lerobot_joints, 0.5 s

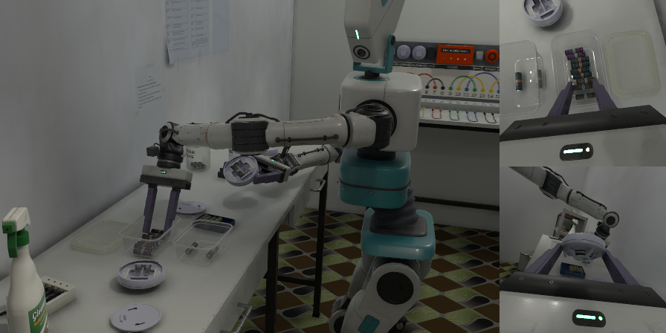R joints 27 33 -63 113 -2 5 -148, 414 107 124, 36 92 15, 91 -38 17, 102. L joints 91 34 -102 71 72 -94 -56, 577 357 27, 3 45 -89, 100 -6 1, 48. Torso joints 366. Base. Camera 1 1657 648, 23 -92 -30, -97 -25 2
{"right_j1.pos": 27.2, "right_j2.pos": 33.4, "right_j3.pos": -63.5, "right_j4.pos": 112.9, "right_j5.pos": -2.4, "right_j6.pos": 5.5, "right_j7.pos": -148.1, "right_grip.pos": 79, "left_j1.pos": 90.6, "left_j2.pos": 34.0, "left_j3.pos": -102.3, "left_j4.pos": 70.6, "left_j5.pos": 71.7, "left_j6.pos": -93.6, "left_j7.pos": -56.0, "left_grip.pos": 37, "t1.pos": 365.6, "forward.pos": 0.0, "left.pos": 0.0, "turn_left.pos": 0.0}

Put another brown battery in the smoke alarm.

{"right_j1.pos": 27.1, "right_j2.pos": 33.3, "right_j3.pos": -63.4, "right_j4.pos": 112.9, "right_j5.pos": -2.4, "right_j6.pos": 5.6, "right_j7.pos": -148.1, "right_grip.pos": 72, "left_j1.pos": 92.9, "left_j2.pos": 34.5, "left_j3.pos": -101.1, "left_j4.pos": 71.4, "left_j5.pos": 72.5, "left_j6.pos": -96.3, "left_j7.pos": -56.9, "left_grip.pos": 30, "t1.pos": 365.7, "forward.pos": 0.0, "left.pos": 0.1, "turn_left.pos": 0.0}
